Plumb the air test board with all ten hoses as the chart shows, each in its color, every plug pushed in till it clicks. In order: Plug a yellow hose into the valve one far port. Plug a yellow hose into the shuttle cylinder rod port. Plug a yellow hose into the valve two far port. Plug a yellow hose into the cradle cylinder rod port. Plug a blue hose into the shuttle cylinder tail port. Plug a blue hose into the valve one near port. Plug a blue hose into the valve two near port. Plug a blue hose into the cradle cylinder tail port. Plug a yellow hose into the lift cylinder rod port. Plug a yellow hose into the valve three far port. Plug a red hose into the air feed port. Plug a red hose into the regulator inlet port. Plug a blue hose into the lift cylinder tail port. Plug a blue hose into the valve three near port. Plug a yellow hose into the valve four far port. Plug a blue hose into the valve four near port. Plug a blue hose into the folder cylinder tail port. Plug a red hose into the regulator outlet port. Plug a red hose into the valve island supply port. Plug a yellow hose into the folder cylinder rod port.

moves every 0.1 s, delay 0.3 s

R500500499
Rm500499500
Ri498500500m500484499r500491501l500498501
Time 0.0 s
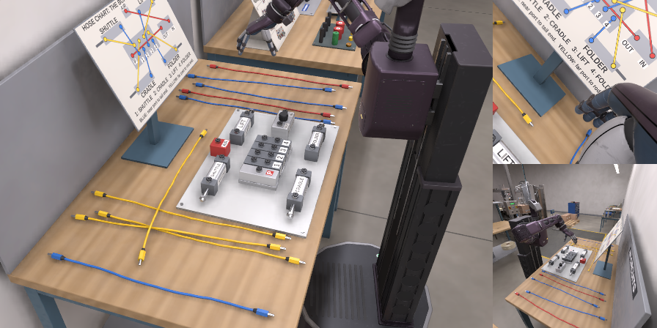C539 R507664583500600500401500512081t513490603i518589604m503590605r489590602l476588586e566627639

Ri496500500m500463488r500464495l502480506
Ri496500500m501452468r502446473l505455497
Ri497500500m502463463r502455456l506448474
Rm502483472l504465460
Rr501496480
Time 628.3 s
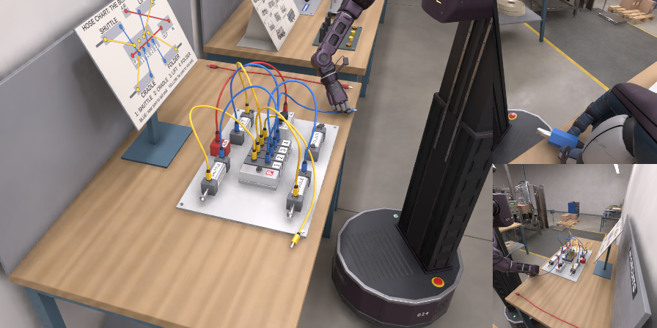C539 R589738618541590511515505401000t514534603i513554605m506536559r492534553l483533548e599652668

hold
Rt502523488m500500497r500500498l500501498
hold
hold
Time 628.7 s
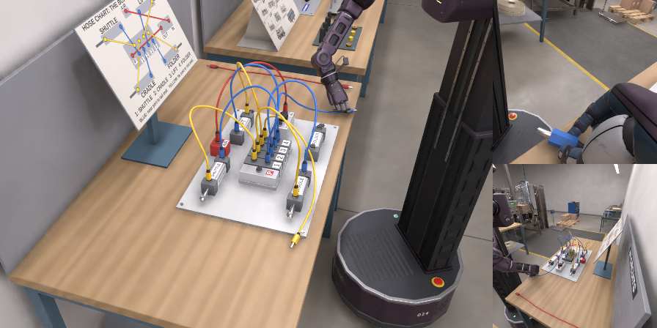C539 R589738618541590511515505401000t514534603i513554605m506536555r492533550l482533546e599652668

Ri505470485m500501499r499501499l500501499
hold
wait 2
R503502503m500501500r500501499l500500499
R503498503
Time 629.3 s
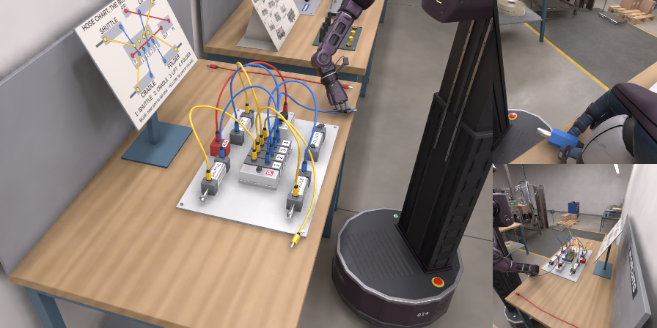C539 R589738618541590511515505401000t513534603i514554605m506537553r491534548l482535544e599652668

R502487502
R501472500t502520490i504472487r500501499
R500470499t500512495i502480492m500500499
R501482499t501513495i503479492
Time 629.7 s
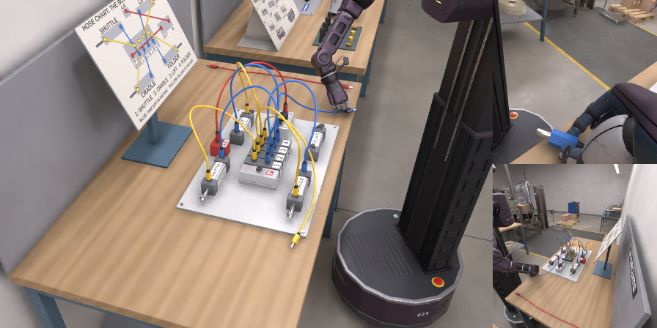C539 R590738619541590512515506401000t513533603i514554605m506538553r491535547l482535543e599651670

R500494498t501518492i504477490
Rt500511496i502485495r500501500
Rt501510496i498488495
Rt503510497m500500501
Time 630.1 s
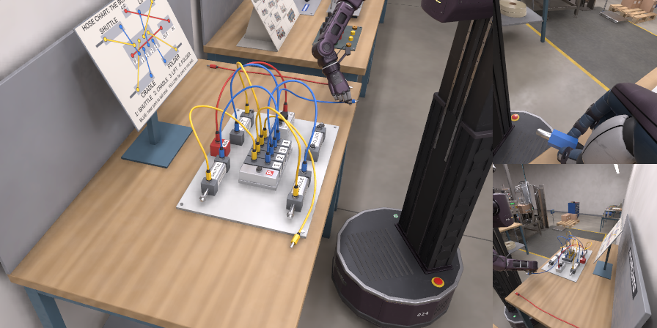C539 R590729619541590512515507401002t513531603i515553605m506538552r492536547l482535543e599647674

hold
hold
hold
hold
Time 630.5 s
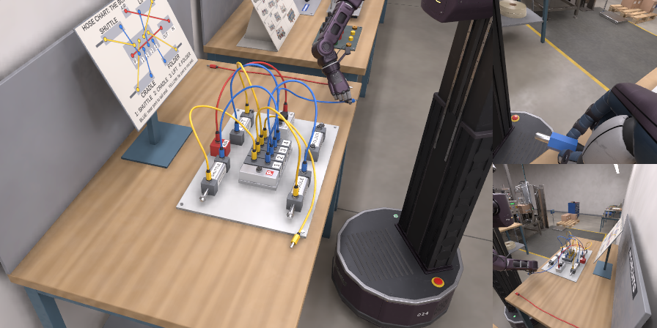C539 R590729619541590512515507401003t512530604i513552604m506538552r492537547l482535543e599647674

R498489497
R496476494
R492464490
R490458487500501501500t501514495i503487496
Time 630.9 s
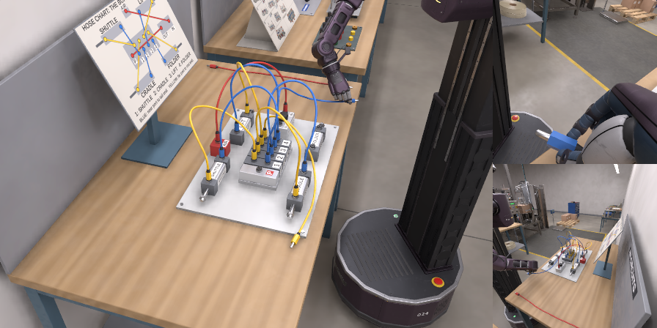C539 R590729619541590512515507401003t513530604i513552604m506538553r492537547l482535543e599646674

R488449482500501503500t501517493i503484494
R486444477499501504500t501520491i503481492
R485442473499502505500t502522490i503477490
R484443470499502505500t503524489i505474488
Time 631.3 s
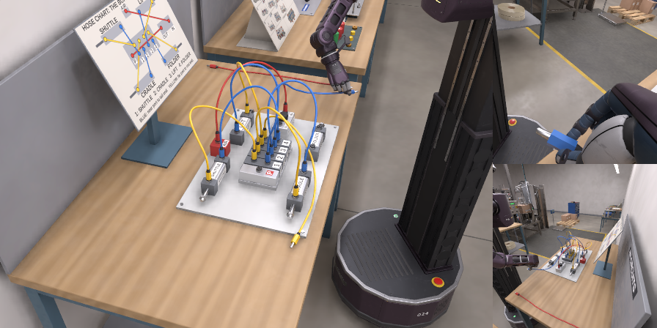C539 R586714615540591512514507401002t513530604i514552605m506538553r492537547l482535543e596639678

R484445467499502506500t503526487i506472486
R483448464498503507500i506472485e477490488
R483452459498504509500t502525488i505474487
R484456454497504511500t500517494i503482493m500500499
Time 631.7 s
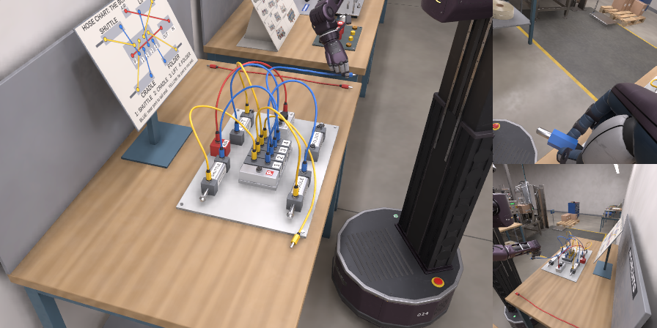C539 R579690604533594510511507401001t513531604i513552605m506538553r492537547l482535543e590634678

R485462449497504513500t499511496i502487495
R485468444497505514500
R486477440497506516500t500512496e470500455
R487487439496507519500t501515494i503483494m500500501e474500453
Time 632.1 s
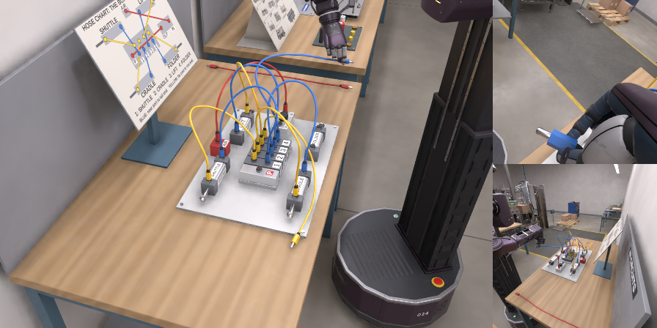C539 R572671587520598506505505400002t513531604i513552605m506538552r492537547l482535543e579632668

R489501443495507524500t502519492i504481492e484509455
R492515451495506528500t502522490i504478490
R495530463495504531500t502524489i503475488
R496542475495503532500t504526487i501473485
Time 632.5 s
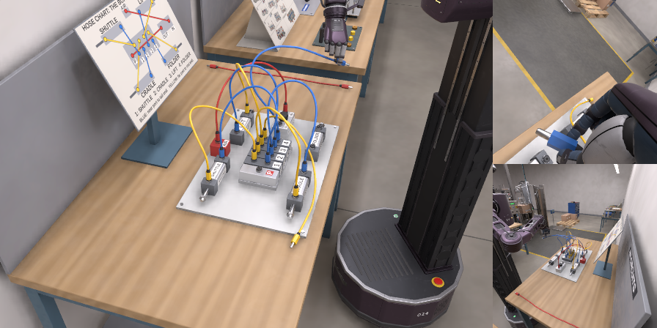C539 R565663564497600502496501400002t513530604i513552605m506538552r492537547l482535543e568634649

R495554485495502531500t506527486i503471484e536546495
R494564491497501528500e542546499
R491566496498499524500
R488565499499499520500
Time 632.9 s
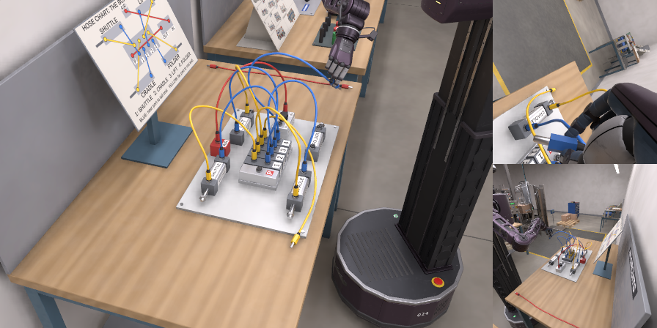C539 R560676550457590497491492401001t510531603i514552605m506538553r492537547l482535543e575648640

R486557502500499514500
R487548503500499509500
R488537504500499506500
R491527504
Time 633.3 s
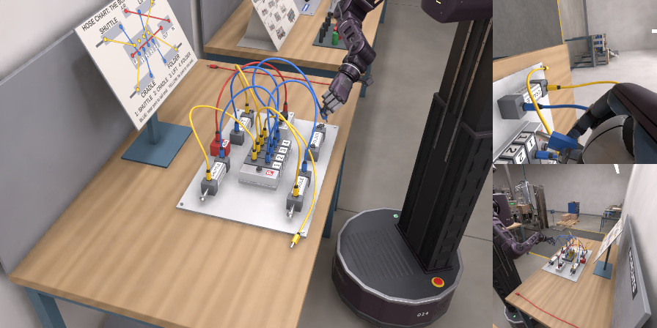C539 R554700548432573494494486401001t512531603i513552605m506538553r492537547l482535543e589661639

R495516503
R499507501t503520491i504478490
Rt502512496i502486495m500500499
Rt502511496i502487495
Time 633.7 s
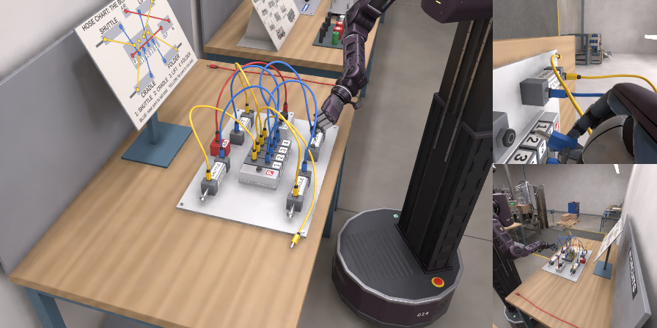C539 R549713549427568493496486401001t513531603i513552605m506538553r492537547l482535543e594664637

hold
Rt500512496
hold
hold
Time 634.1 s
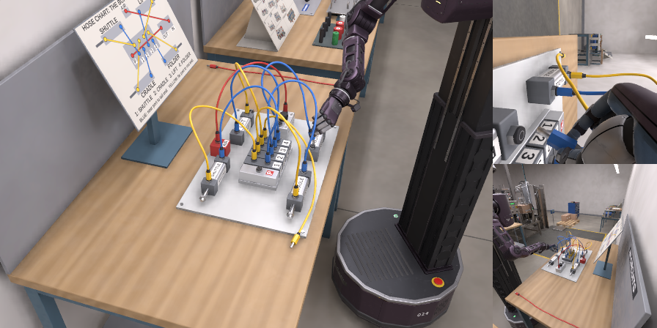C539 R549713549427568493496486401002t514530604i513552605m506538552r492537547l482535543e594664637

hold
hold
hold
Rt498513496m500500501
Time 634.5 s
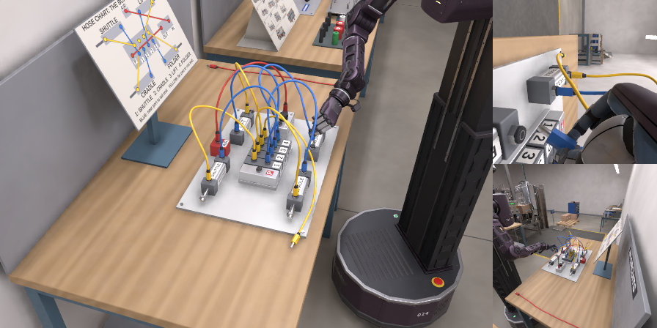C539 R549713549427568493496486401002t515530604i513551604m506538552r492537547l482535543e594664637

hold
hold
hold
R498504501506500500500
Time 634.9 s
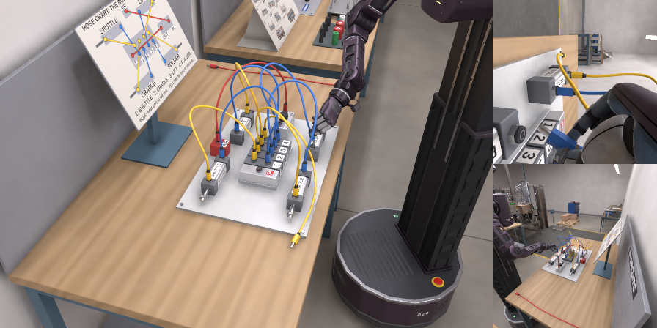C539 R549714549427568493496486401002t514530604i513551604m506538552r492537547l482535543e594664637

R496508503510500500500
R496507502508500500500t499515494i502486495
Rt499513495i502487496
R501500500501500500500
